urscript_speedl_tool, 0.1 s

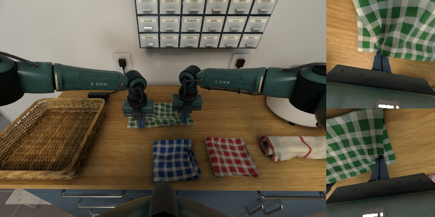R 91 439 418, 0 100 1, 100 0 -1, 2. L -92 441 387, -1 100 1, 100 1 0, 1. Base. Head 0 42. Camera 1358, 0 67 74, 100 0 0

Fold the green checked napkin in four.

speedl(in_tool([-0.001, 0.006, 0.012, 0.00, 0.00, 0.00]), a=5) # right
rq_move(255) # right
speedl(in_tool([-0.003, -0.009, 0.005, 0.00, 0.00, 0.00]), a=5) # left
rq_move(255) # left
set_base([0.000, 0.000, 0.00])
set_head([0.00, 0.00])
